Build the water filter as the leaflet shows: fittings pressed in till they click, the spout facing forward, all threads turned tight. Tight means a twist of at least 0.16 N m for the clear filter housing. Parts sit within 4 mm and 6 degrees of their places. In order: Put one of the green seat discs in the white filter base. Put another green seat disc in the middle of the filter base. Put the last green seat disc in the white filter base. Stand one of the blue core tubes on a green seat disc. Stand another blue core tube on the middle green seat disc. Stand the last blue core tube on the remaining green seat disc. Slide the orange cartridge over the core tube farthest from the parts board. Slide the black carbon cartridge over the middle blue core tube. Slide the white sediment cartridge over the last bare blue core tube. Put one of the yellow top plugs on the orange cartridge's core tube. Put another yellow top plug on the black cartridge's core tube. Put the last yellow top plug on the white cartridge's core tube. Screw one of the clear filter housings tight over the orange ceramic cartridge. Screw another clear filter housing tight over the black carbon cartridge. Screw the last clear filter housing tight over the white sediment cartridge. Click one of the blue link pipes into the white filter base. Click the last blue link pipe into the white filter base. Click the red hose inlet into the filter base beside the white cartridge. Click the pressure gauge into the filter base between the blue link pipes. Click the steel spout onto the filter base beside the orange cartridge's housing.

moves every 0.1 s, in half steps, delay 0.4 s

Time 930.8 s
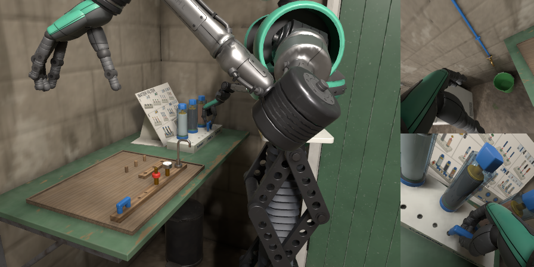C518 R511609665502600498409503540010t516534624i524559626m507559625r490543556l478542550e585552592 L450519388501600500600499492096t515512623i521394624m504394625r487393622l472396602e535523363

R500512500
R500512500
R500508500e502496504
Re505496503
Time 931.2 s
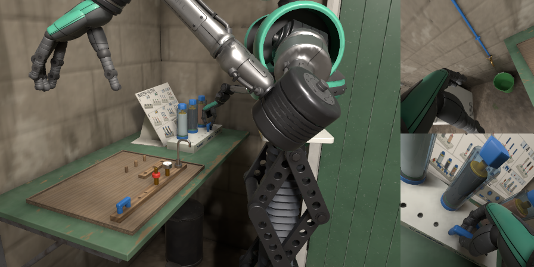C518 R511611665502600498409503541010t516534624i524559626m507559625r490543556l478542550e584552592 L450519388501600500600499492096t515512623i521394624m504394625r487393622l472396602e535523363

hold
hold
R500506500
R499510502t504532485i497481492m498485492
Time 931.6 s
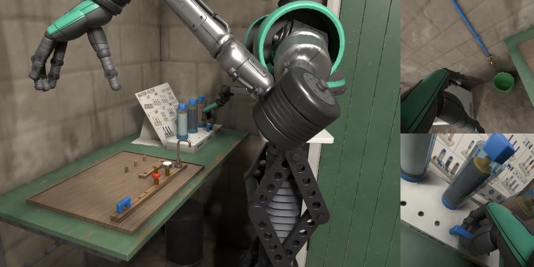C518 R511613665502600498409503541010t516533624i523558625m507559625r490543556l478542550e584552592 L450519388501600500600499492096t515512623i521394624m504394625r487393622l472396602e535523363

R500516500t505534484m498484492
R502522501
R502526501t505535483
R500528500
R500528500
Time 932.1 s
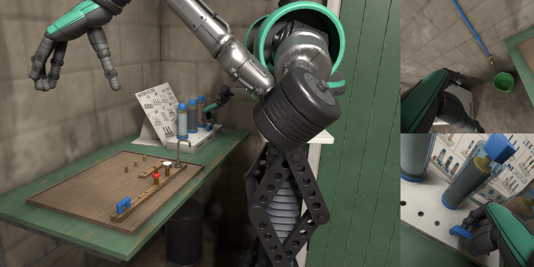C518 R511613665502600498409502541010t516533624i525558625m507558625r490543556l478542550e584552592 L450519388501600501600499492096t515512623i521394624m504394625r487393622l472396602e535523363

hold
R502516501
R503506499
R500500500t504535483m499484492
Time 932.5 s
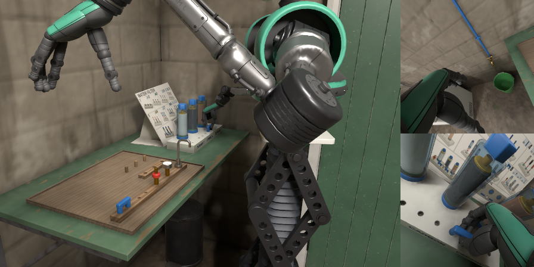C518 R511613665502600499409502541010t516533624i526557625m506558624r490543556l478542550e583552592 L450519387500600501600500492096t515512623i521394624m504394625r487393622l472396602e535523363

R500494500
hold
hold
hold
hold
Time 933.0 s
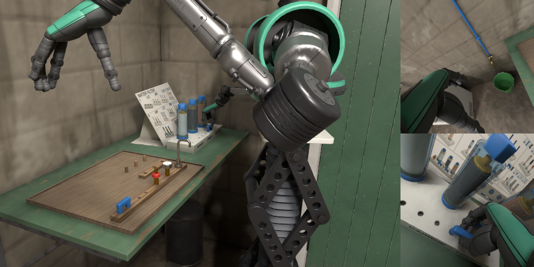C518 R511613665502600498409503541010t516533624i526557625m509558624r490543556l478542550e584552592 L450519388501600500600499492096t515512623i521394624m504394625r487393622l472396602e535523363

Rt502527489i495487495m495486493
R498498499t500510497i498495498m498496498
Rt500499500i501500500m501500500
R500494500t501499500i501501500m502501500
R500478500t501499500i501502500m501502500
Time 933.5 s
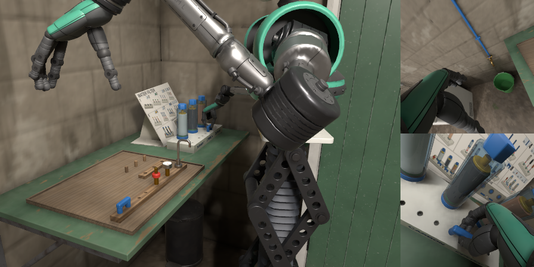C518 R511613666502600498409503541010t517533624i526557625m509558625r490543556l478542550e584552592 L450518388501600500600499492096t515512623i521394624m504394625r487393622l472396602e535523363

R500458500t500499500i500502500m501502500
R500436500t500496500i500506500m501506500r500499501l500499501
R501422498t499497500i499505500m498505500r500499502l501497503
R500410500t499499500i498504500r500498506l500499504
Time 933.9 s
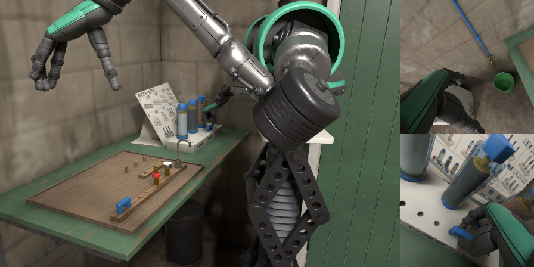C518 R511611665502600498409503541015t517530624i526559626m510560625r490543556l478542550e584552592 L450519388501600500600499492096t515512623i521394624m504394625r487393622l472396602e535523363

R500404500t499501500m497501500r500499504l501499503
R498402499t499501500i498500500m498500500r500499506l501500506
R498404499t499501500r500499505
R500414500
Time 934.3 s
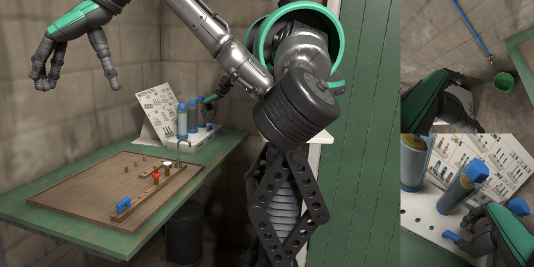C518 R511596665502600499409503540023t516527624i526565626m509565625r490542558l478539553e588548594 L450519388501600500600499492096t515512623i521394624m504394625r487393622l472396602e535523363

R500426500m499500500
R500444500r500500501l500500501
R499460502
R499478502
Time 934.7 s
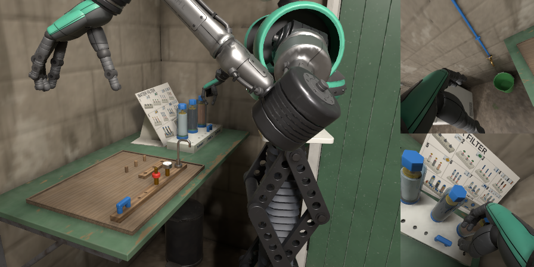C518 R511577664503600498408503540022t515528624i524565626m507565625r490540565l479539559e590543597 L450519388501600500600499492096t515512623i521394624m504394625r487393622l472396602e535523363

hold
hold
hold
hold
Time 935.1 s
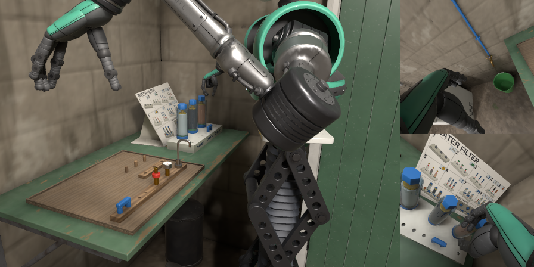C518 R511568664503600498408503540021t515529624i524565626m506565625r490540566l478539560e589541599 L450519388501600500600499492096t515512623i521394624m504394625r487393622l472396602e535523363

hold
hold
R500502500
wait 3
B500503502
B500511508
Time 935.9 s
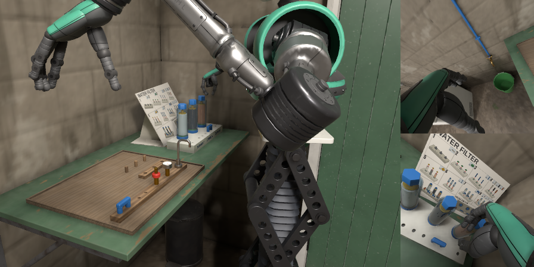C518 R511568664503600498408503540021t515529624i524565626m506565625r490540566l478539560e589541599 L450519388501600500600499492096t515512623i521394624m504394625r487393622l472396602e535523363

B500523516
B499534524
B499543531
B499548535
B499549535
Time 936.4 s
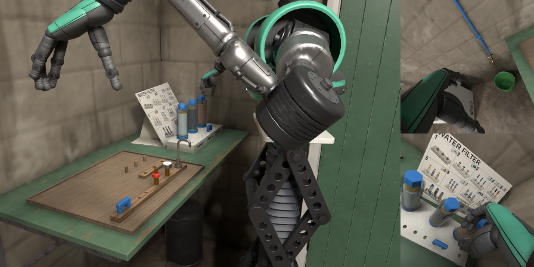C518 R507569660503600497408504538021t515529624i524565626m506565625r490540566l478539560e586541595 L452518383501600500600499494096t515512623i521394624m504394625r487393622l472396602e537523358

B498546533
B498540529
B499531523
B500519515
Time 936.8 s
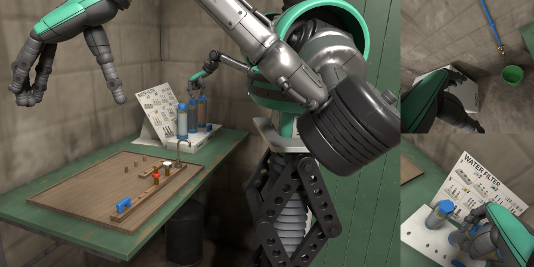C518 R490568633503600499404503529021t515529624i524565626m506565625r490540566l478539560e575541578 L461519351501600501600499504096t515512623i521394624m504394625r487393622l472396602e549523337

R499504506
hold
hold
hold
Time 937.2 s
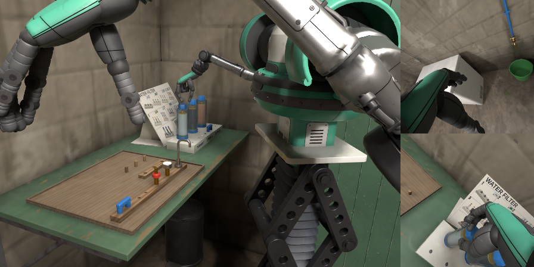C518 R480567614503600499403503523021t515529624i524565626m506565625r490540566l478539560e568541565 L471519331500600501599500510096t515512623i521394624m504394625r487393622l472396602e559523323

hold
hold
hold
hold
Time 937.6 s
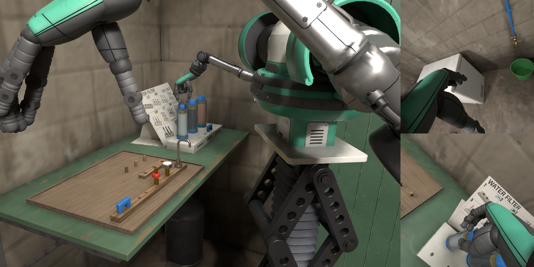C518 R479569615503600499403504522021t515529624i524565626m506565625r490540566l478539560e568541565 L470518333501600500599499511096t515512623i521394624m504394625r487393622l472396602e559523323

hold
hold
R495488481t500499500i500502500m500501500
R489478456500502500500t500496500i500505500m500504500
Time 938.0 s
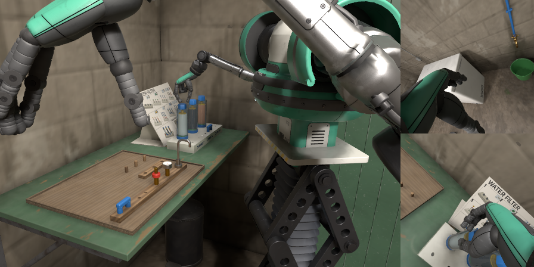C518 R479568614503600499403503522021t515529624i524565626m506565625r490540566l478539560e568541565 L470519331501600501599499511096t515512623i521394624m504394625r487393622l472396602e559523323

R482484427
R478502406500502500500
R474516394499504502500
R473526392499504502500e518518481
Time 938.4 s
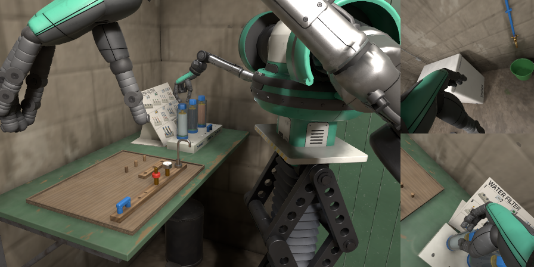C518 R478566611503600499403503523024t515528624i524566626m506566625r490540566l478539560e569542564 L470518332501600500599499511096t515512623i521394624m504394625r487393622l472396602e559523323

R473528392499504502500
R473530392
R471528391499502502500
R471528391500504500500
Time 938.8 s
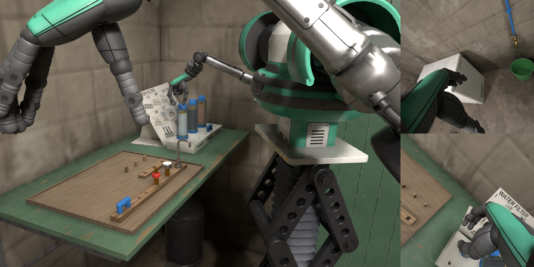C518 R473569590503600499403503525030t515525624i524570626m506569625r490540566l478539560e573546560 L470519332501600500599499511096t515512623i521394624m504394625r487393622l472396602e559523323

R471528391500504500500e488510497
R473530392499502502500e482508499
R473530392499502502500e475512499
R474528390499504502500e464516498
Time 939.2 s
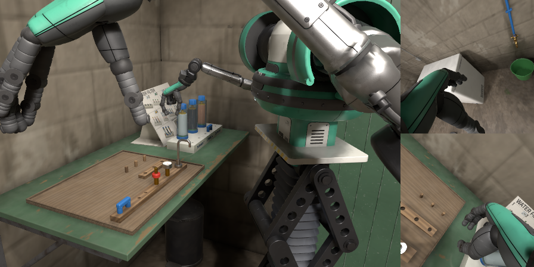C518 R468575567502600499404503528030t515525624i524570626m506569625r490540566l478539560e573549558 L470519332501600500599499511096t515512623i521394624m504394625r487393622l472396602e559523323

R474528390
R473528392500504500500
R473530392
R471530391501502503500
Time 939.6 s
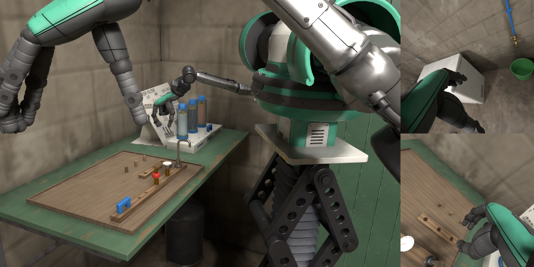C518 R463582544502600499405502531030t515525624i524570626m506569625r490540566l478539560e567551557 L470519332501600500599499511096t515512623i521394624m504394625r487393622l472396602e559523323

R472530389499502502500
R474528390499504502500
R474528390499504502500
R474530390
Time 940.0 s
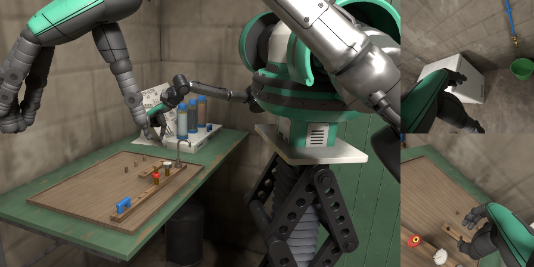C518 R458588523501600500406501533030t515525624i524570626m506569625r490540566l478539560e555557554 L470519332501600500599499511096t515512623i521394624m504394625r487393622l472396602e559523323

R474530390499502502500
R474530390499504502500
R473530392
R474532394500504500500
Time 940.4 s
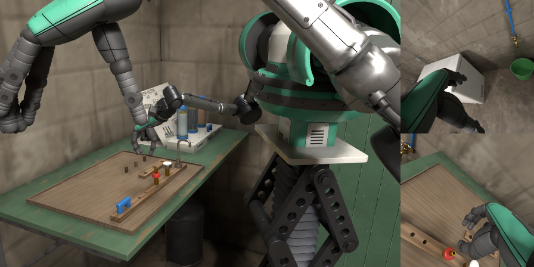C518 R452595501500600500407500536030t515525624i524570626m506569625r490540566l478539560e543566540 L470519332501600500599499511096t515512623i521394624m504394625r487393622l472396602e559523323

R478540403
R481546417501502503500
R487544444e484500460
R493534468
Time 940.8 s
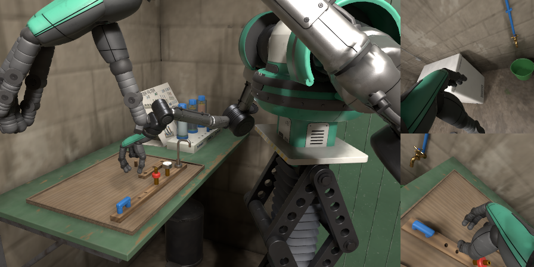C518 R446601479500600499408500539030t515525624i524570626m506569625r490540566l478539560e533571523 L470519332501600500599499511096t515512623i521394624m504394625r487393622l472396602e559523323

R498520487
hold
hold
hold
